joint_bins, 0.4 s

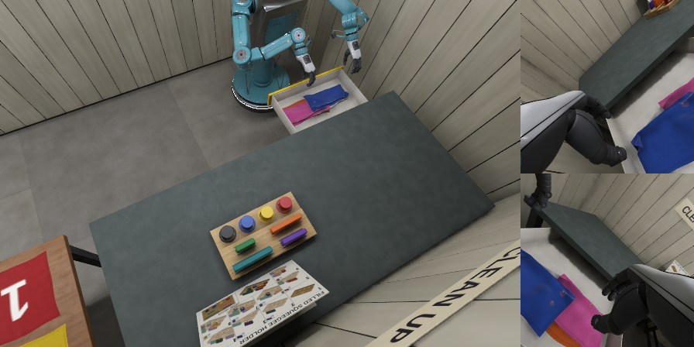R joints 88 28 -64 116 37 -100 69, 584 -93 877, 12 0 -99, 99 0 12, 39, tips 15 20 124, 21 74 125, 4 74 125. L joints 80 31 -48 110 37 -100 52, 615 155 888, 8 0 -100, -100 0 -8, 57, tips 15 -11 124, 21 -83 125, 4 -83 126. Torso joints 142. Base. Camera 1374 -871 2016, -34 24 -91, 48 88 6

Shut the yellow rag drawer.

116 131 116 156 119 114 152 73 128 130 128 129 124 128 128 122 128 128 128 128 128 128 127 128 153 128 128 128 128 128 128 128 128 128 127 128 128 128
